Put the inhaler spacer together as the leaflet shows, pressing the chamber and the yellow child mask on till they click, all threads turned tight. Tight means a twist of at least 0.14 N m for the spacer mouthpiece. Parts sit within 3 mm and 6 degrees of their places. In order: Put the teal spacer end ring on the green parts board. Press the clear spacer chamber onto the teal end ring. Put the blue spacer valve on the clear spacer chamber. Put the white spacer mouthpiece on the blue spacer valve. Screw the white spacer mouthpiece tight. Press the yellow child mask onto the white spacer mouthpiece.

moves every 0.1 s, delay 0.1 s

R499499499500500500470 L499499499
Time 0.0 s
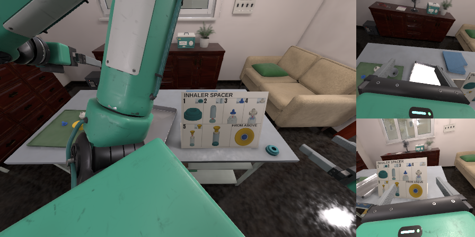C545 R604577299478517596597496523110e603638189 L416541358506553585600503491110e497477327

R503506502498500500500
R508516507496501499500
R514529514493502499500
R519539519490502499500
R522545521488502498500
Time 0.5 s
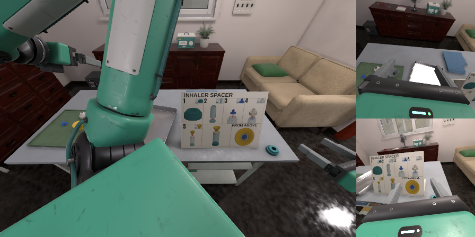C545 R610589305480527594598497521080e603638189 L416541358506553585600503491110e497477327

R523548522487503498500e503497509
R523549522487503499500e502497512
R522549523487503499500e503496514
R521547522488503499500e503495516
R518546521488503499500e502495517
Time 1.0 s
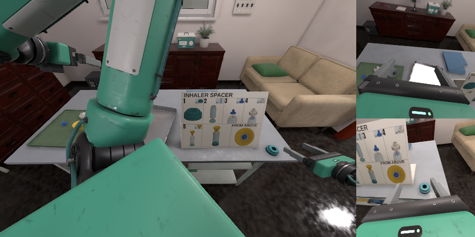C545 R622615317485549586599500517080e605636195 L416541358506553585600503491110e497477327

R513539518490502498500e501496516
R507528513493502499500
R502516507495502500500
R501505502498501499500
hold
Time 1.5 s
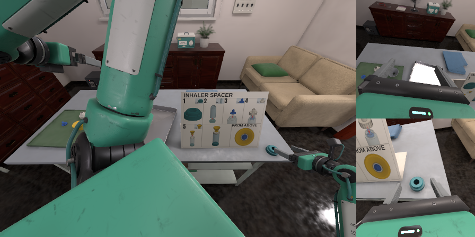C545 R626629323488559580599500514080e605635200 L416541358506553585600503491110e496477327

R500499499500500500500
hold
hold
hold
R499498499
R499498498
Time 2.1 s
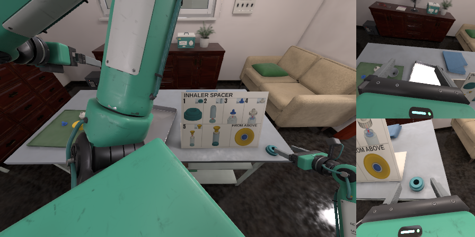C545 R626629323488559580599500514080e605635200 L416541358506553585600503491110e497477327

R499498498
hold
hold
R500500500
R499506503
R498512507
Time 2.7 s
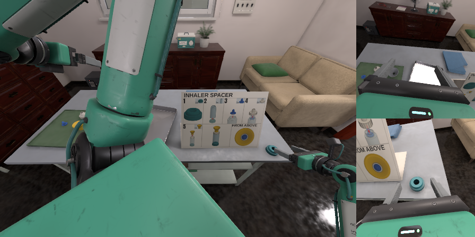C545 R626630324488559580599500514080e605635200 L416541358506553585600503491110e497477327

R497519511
R497522513
R498521512
R498517509
R498512507
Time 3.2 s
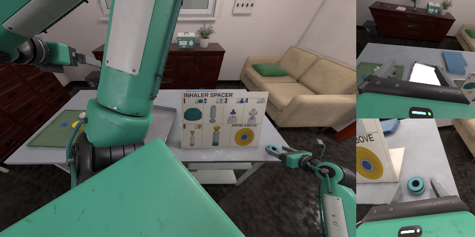C545 R625640330488559580599500515080e602636204 L416541358506553585600503491110e497477327

R499508504500500500460
R500504501500500500460
R500501500500500500460
R499499499500500500460
R499499499500500500490
R499499499500500500490
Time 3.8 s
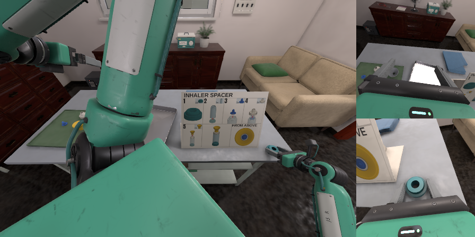C545 R625643332488559580599500515057e601637205 L416541358506553585600503491110e497477327

R500499499500500500490
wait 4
R500486497
R499472493e505496501
R499459485e508494497
R499451478e513492493
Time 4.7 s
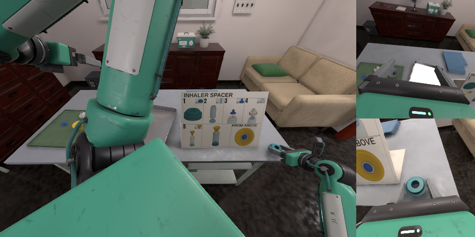C545 R624633328488560580599500514057e603635204 L416541358506553585600503491110e496477327

R498446475
R498444476
R498443479
R497442481e518481505
R497441484e517478510
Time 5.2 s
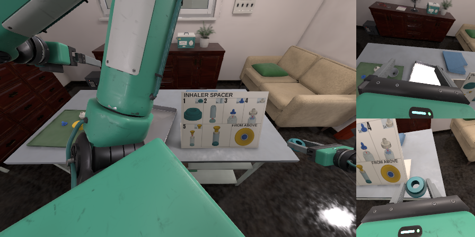C545 R624603317489560580599500514057e613627202 L416540358506553585600503491110e497477327

R497440488e518474514
R497440492e519470518
R497440495e518468522
R497441499
R497445503
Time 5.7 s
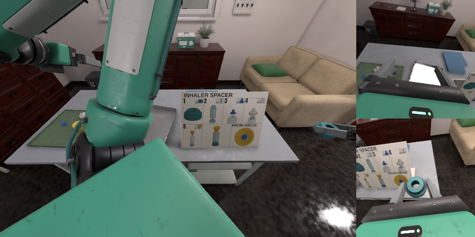C545 R623572314489560579599500514057e623610212 L416541358506553585600503491110e496477327

R497457503
R498470502
R499484500
R499494499
hold
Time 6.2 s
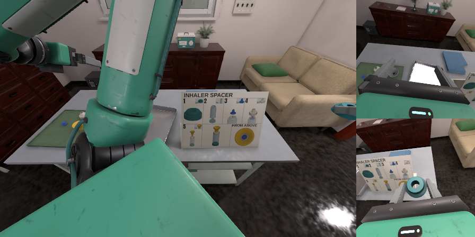C545 R622558315489560580599500514057e626600218 L416541358506553585600503491110e496477327

hold
B499501502
B497505508
B494511516
L497501500 B490517524
B487523532
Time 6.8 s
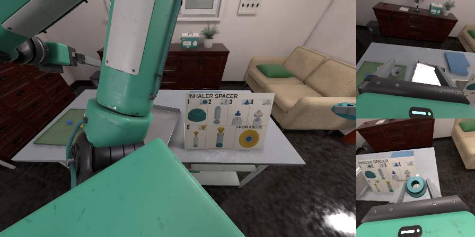C545 R622558315488559580599500514057e625600218 L416540357506553585600503491110e495477327

B484529541
B480533548
B477538555
B474542561
B472546567
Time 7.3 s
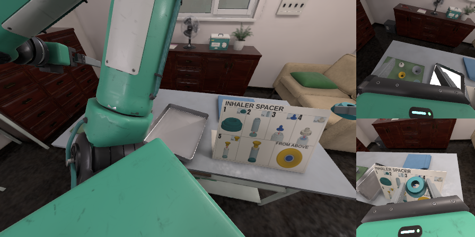C545 R622558315488559580599500514057e625600218 L416540357506553585600503491110e495477327

B469548572
B468551575
B466553578
B465555582
B465555582
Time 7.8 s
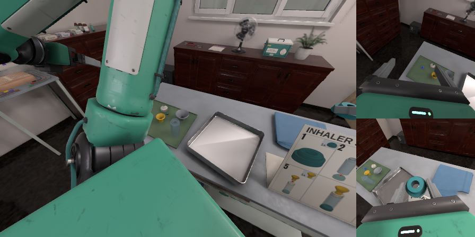C545 R622558315488560579599500514057e626600217 L416541357506553585600503491110e496477327

B464556583
B464556582
B465555581
B466553580
B468550575
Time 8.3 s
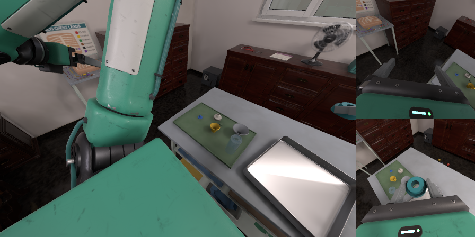C545 R622558315489560579599500514057e626600217 L416541357507553585600503491110e496477326

B469548571
R502499497501500500500 B471546568
B474542563
B477538556
B480533548
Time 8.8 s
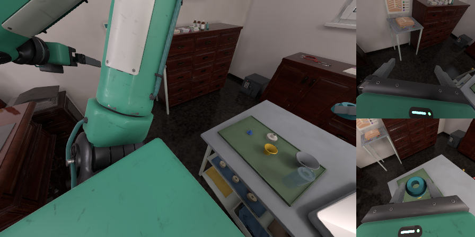C545 R622558315489559580599500514057e627600217 L416541357507553585600502491110e497477326

B483529541
B487523533
B490518525
R501500498 B493512517
B497505508
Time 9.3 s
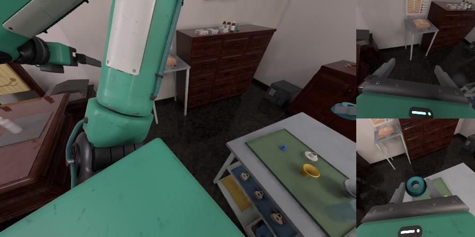C545 R622558315489559580599500514057e627600217 L417541357507553585600503491110e498477326

hold
hold
hold
hold
hold
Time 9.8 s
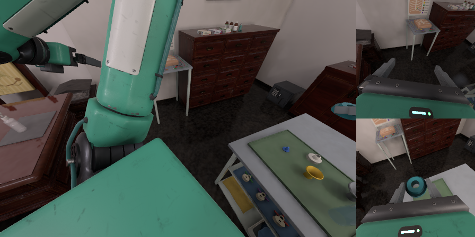C545 R622558315489559580599500514057e626601218 L416541358506553585600503491110e496477327

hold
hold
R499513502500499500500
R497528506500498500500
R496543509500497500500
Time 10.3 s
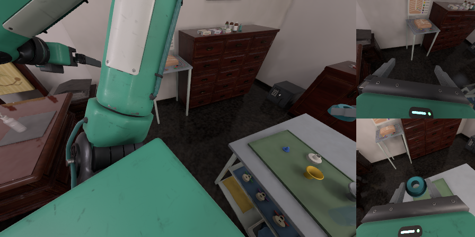C545 R621564316487559579599500516057e625604216 L416541358506553585600503491110e497477327

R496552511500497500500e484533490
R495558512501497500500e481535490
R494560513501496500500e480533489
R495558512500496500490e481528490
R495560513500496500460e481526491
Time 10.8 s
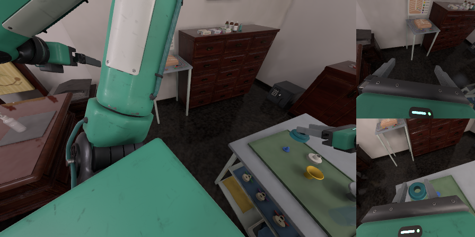C545 R619595323482559578597500523046e615621210 L416541358506553585600503491110e497477327

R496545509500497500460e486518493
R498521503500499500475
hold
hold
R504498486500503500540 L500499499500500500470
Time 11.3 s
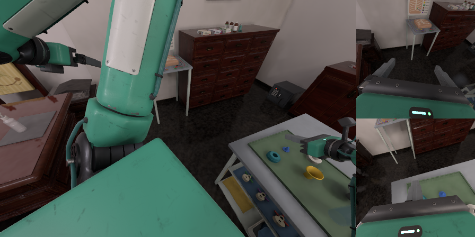C545 R618607326480559578597500525000e611626209 L416541358506553585600503491110e497477327

R509498472500507500540 L500499499
R513498457500511500540
R516497447500514500540e499511456
R518497442499516500532e496510453
R519498441499516500500e495508451
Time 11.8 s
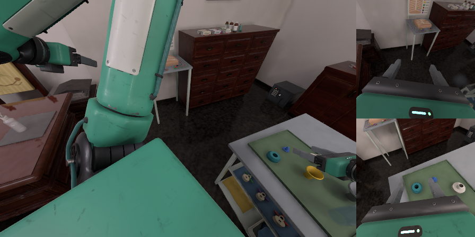C545 R625606303497559580600500504080e611631189 L416541358506553585600503491080e497477327

R519499440499516500500e494505450
R520499440499516500500e493503449
R520499441499516501500e490501450
R520501440499516501500e487500450
R519503441499515500500e484499451
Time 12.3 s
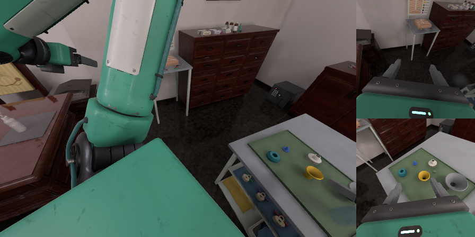C545 R636606271520560577597500474080e606633161 L416541358506553585600503491080e497477327

R519506447499514500500
R516509461499512500500
R513511476499509500500
R507508490
hold
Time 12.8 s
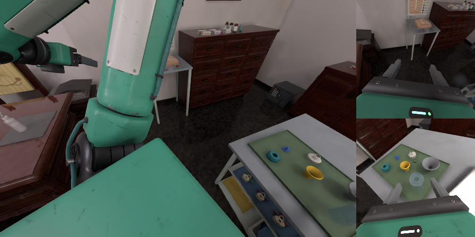C545 R643610254534561572590500457080e598633146 L416541358506553585600503491080e497477328

hold
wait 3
L498500499
hold
L498499499
hold
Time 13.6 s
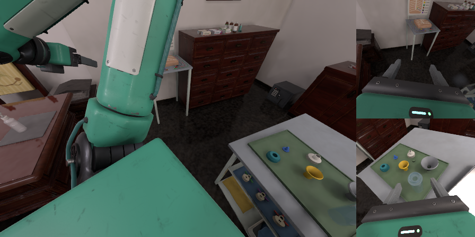C545 R643610254534561571590500457080e598633146 L416541358506553585600503491080e497477328

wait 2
L499500499
L498501498
L498502497498499500500
L497503496496499500500e504506508
L497504495495499500500e504509512
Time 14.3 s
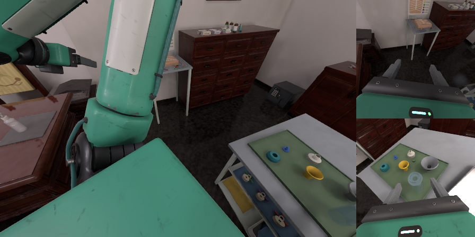C545 R643610254534561571590500457080e599633146 L416541357506554584600503492080e497478329

L497506493494498500500e504510513
L496507491493497500500e504512515
L495508489491496500500e504514518
L495509487490496500500e504517520
L495509485489495500500e504520522
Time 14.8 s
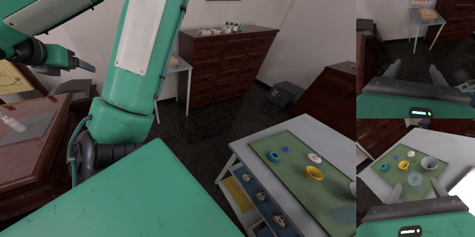C545 R643611254534561571590500457080e598633146 L414545352501565576600502496080e498485338

L494508482487493500500e504523524
L494507480486492500500e504526526
L494506478486491500500e502529527
L495505476485490500500e501532528
L496502473484488501500e500534528
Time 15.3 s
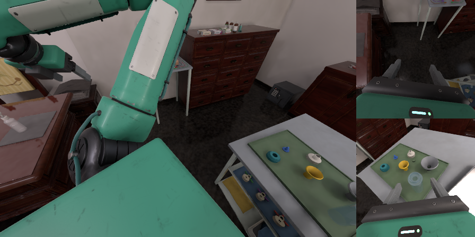C545 R643610254534561571590500457080e598633146 L412549342492582557599503510080e499498351

L497500471483487501500e499537529
L499497470483485501500e497540528
L501494469483483502500e495543527
L504491468484481503500e492545526
L508488468484479504500e489548525
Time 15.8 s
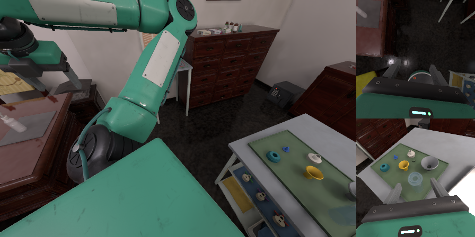C545 R643610254534561571590500457080e598633146 L412547326477594525593513535080e496519366

L512485469484478505500e486549523
L517483470485476506500e483549520
L522481472486474507500e479550518
L526480476488472508500e475550516
L531481479489471510500e472548512
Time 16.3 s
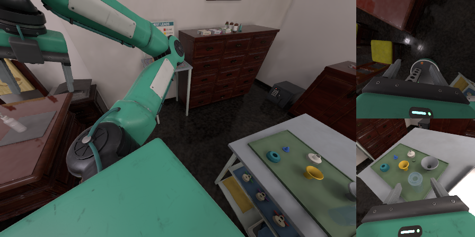C545 R643610254534561571590500457080e598633146 L421538311464592486566536566080e486545377

L536483483491470512500e469548510
L541485487492469514500e465545506
L545489492494468516500e462543503
L548494497496468518500e463540500
L552499500497467520500e461535497
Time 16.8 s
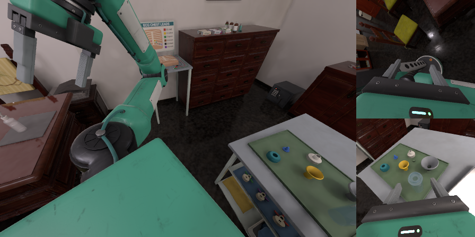C545 R643610254534561571590500457080e598632145 L443530304459577451509557582080e467568380

L558505501498465523500e460532495
L568510501497460527500e461529493
L579515498496456529500e470523492
L588519497494455528500e481520493
L592521497493456524500e492518494
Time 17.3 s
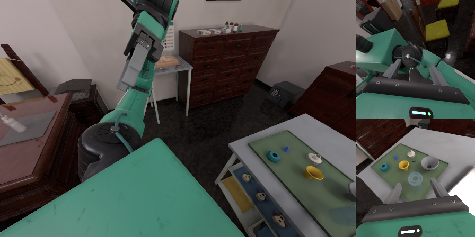C545 R643610254534561571590500457080e599633145 L480536305473555421430545555080e451583376

L595524500492456520500e496516495
L595527504492457517500e500515495
L593531510492459515500e501515496
L589534515493461513500e503514496
L584538519493463510500e503515495
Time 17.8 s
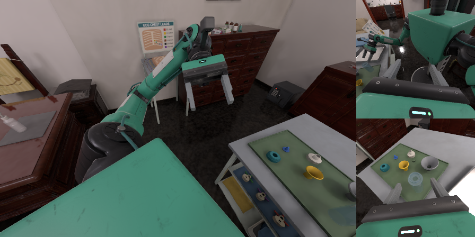C545 R643610254534561571590500457080e598632145 L530551307522541411403516483080e451591374

L577540522493464508500e502516494
L568542524494467506500e500513495
L561543525495470504500e501512495
L553543524496472503500e501512495
L546541523497475501500
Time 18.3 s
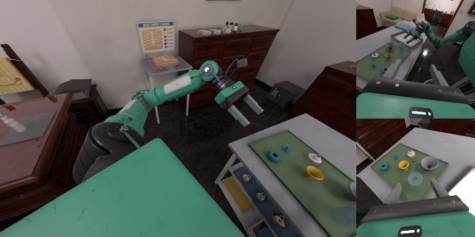C545 R643610254534561571590500457080e598633145 L568575320564538433428498430080e452598371

L539539520498478499500
L533537517498481498500e502512495
L528535514498483497500e501510495
L523531511499486496500e501510495
L518528506500488495500e501510495
